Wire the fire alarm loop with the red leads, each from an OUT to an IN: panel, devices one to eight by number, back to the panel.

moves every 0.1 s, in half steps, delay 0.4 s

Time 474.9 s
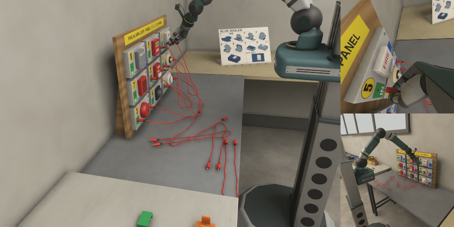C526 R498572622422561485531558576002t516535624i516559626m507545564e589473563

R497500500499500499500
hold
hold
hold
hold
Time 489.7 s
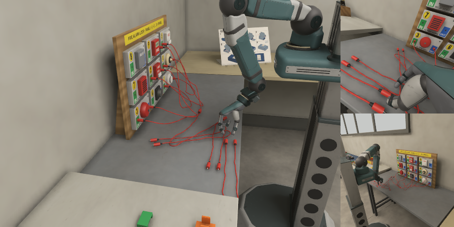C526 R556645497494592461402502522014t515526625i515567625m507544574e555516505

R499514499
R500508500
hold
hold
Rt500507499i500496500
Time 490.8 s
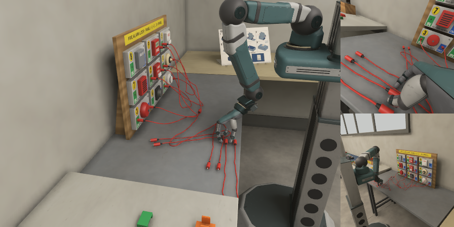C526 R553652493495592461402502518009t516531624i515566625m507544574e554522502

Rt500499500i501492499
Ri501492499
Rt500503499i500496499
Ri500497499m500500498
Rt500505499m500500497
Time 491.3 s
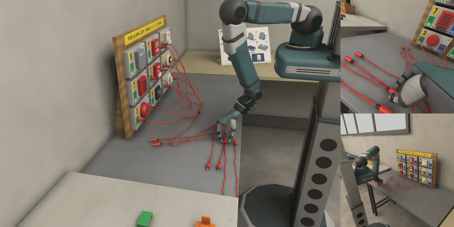C526 R553652493494592461402502518003t515535624i516562626m507544574e554522502

hold
hold
R497502497514484498500
R493502495529466496500
R490502492533460497500
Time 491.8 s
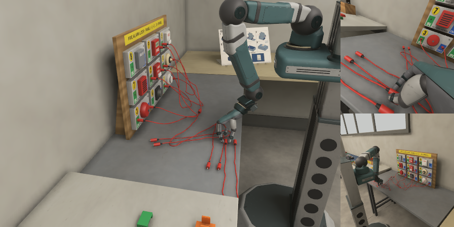C526 R553652493495592461402502518003t515534624i516559626m507544572e554522502

R490502492531458501500
R490502492530458503500
R490502492528458504500
R490502492528456507500
R492502491528456510500
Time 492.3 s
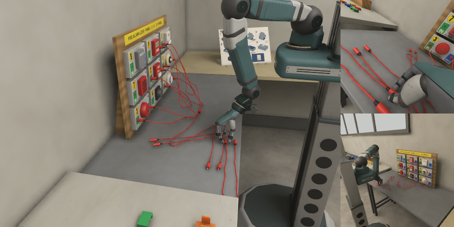C526 R552652492502597476400502499003t516533625i516558625m507544571e556516501

R495502491526456511500
R495502491526456514500
R496504490523456517500
R498504491523456519500
R500504492523458519500
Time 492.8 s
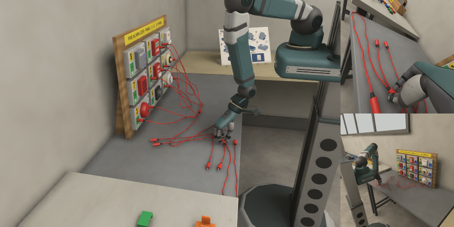C526 R550652492501600504408502461003t516532625i516557625m507544571e558512498

R500504492523460522500
R500504492521460526500
R503506492520462528500
R505506493518464532500
R505506493518466535500
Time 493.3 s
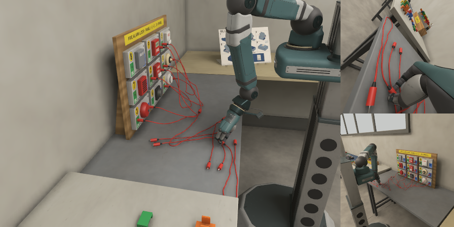C526 R549652490480595522431502428003t516533625i516558625m507544571e559514494

R503508494517468536500
R504508496514474536500
R504504499509484524500
hold
R500502500501498501500
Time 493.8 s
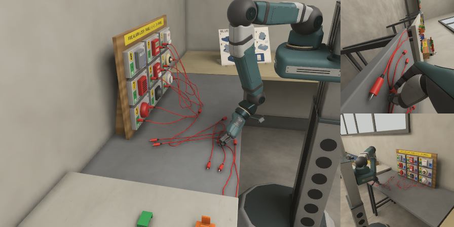C526 R548652489446580526459502409003t515533625i516558626m507544571e559523489

hold
Rt501507499i501496499m500500499
R499502499t501511497i501492497m500500498
Rt501516495i502487495m500500497
Rt502517495i503486495m500500497
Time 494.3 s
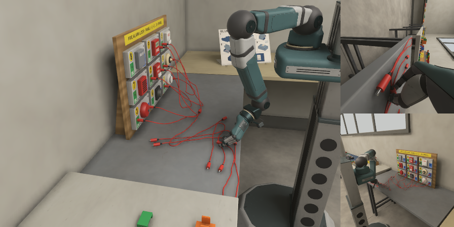C526 R548652488430568523470503404003t515533625i516558626m507544571e559532488

R500498500m500500497
R500484500t502516495i502487495m500500497
R500466500m500500497
R500452503503500500500t501511497i501490497m500500497
R499446511506500500500t501508498i501493498
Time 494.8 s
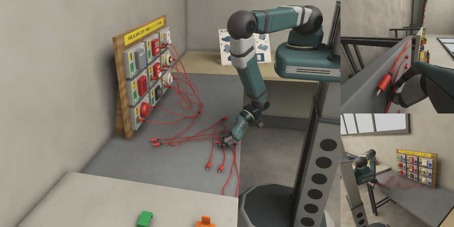C526 R548652488430568523471503404002t515534625i516557625m507544568e559532488

R504458537517498501500
R510474564528496501500
R513486583535496500500m500500501
R513490594538496500500
R511492598538498497500
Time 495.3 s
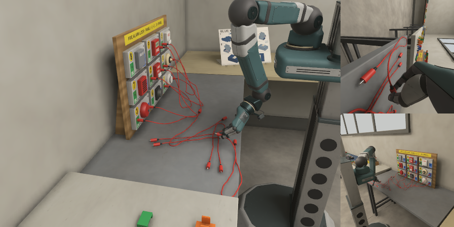C526 R548641490430567525471506404002t515534625i516559626m507544564e560521489

R508494604537500493500t501510497i501491497
R505494609537502490500t501511497i502490497m500501499
R502492615536506489500t501512496i502489496
R505488618532508487500t501514496i502487496
R512484622528512486500t502515495i502486495m500500499
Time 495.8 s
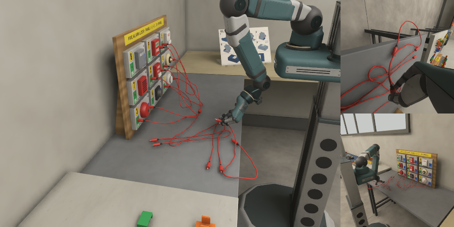C526 R552637514430556544475538411002t515534625i516559626m507544565e555516504

R513480624523514484500i502485495
R511476625519516485500t502515495
R516472621516518485500
R522468616513518485500
R522462610512516486500
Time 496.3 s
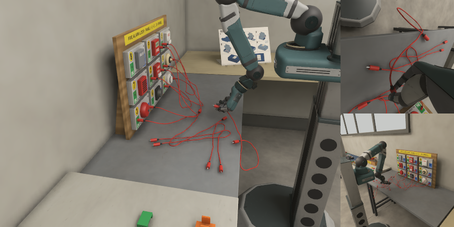C526 R554634545439548563476565428002t515535625i516559626m507545563e554508533

R519458607508516488500
R515456603506516489500
R514452598505514490500
R514452593505510490500
R516452588505508490500
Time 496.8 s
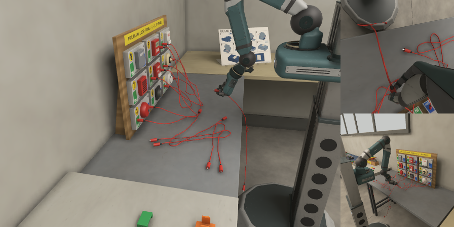C526 R559626573454546576477576439002t515535625i516558626m507545563e568492559

R515452587505508490500
R512452587502506490500
R506452584502504490500
R501452581502502490500t500513496i502487495
R489450577502500493500t500511497i502488496
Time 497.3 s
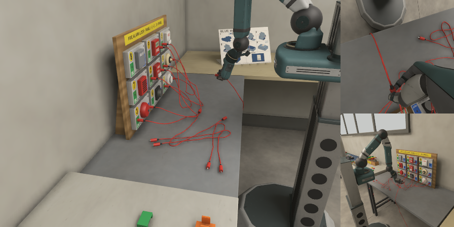C526 R563613601468546583479581446001t515535625i516559626m507545563e587477567

R478450571502498493500t500507498i501492498
R467452568500496494500
R456450565502496496500m499500501
R445450558500496497500
R435450554501494499500
